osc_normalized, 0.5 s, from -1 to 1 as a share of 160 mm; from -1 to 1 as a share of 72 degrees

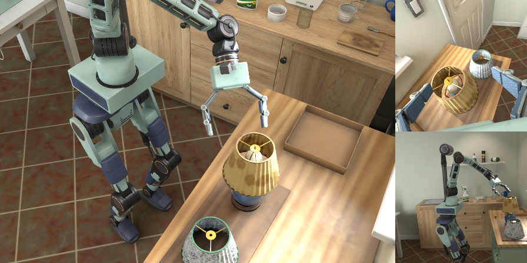R 565 -18 325, 60 -45 -66, -63 -78 -4, 138. Base. Camera 957 -636 1174, -43 49 -76, 75 66 0

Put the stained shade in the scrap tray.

[0.132, 0.200, -0.012, -0.053, -0.040, 0.110, -1.00, 0.000, 0.000, 0.000]
